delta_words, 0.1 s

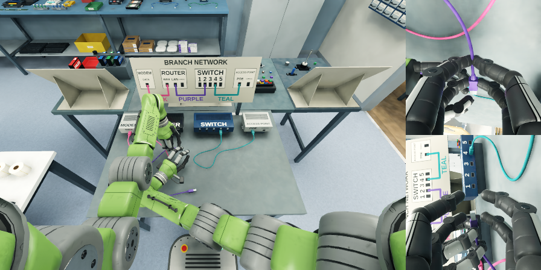R -90 702 398, 53 17 83, -5 98 -17, 21, tips 18 -19 147, 18 19 147, -18 19 147, -18 -18 147. L -141 705 431, 25 94 -25, 29 18 94, 0, tips 18 3 147, 18 -6 147, -18 -11 146, -18 12 146. Base. Head 0 54. Camera 779, 0 81 59, 100 0 0

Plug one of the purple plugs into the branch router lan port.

R left 1 up 3 near 18 tipnear 1 ccw 4 open 1t500500500i500500500m500500500r500500500 L left 1 away 1 ccw 2 tipleft 1 open 1t500472481i500539470m500539474r500462476 B500500500
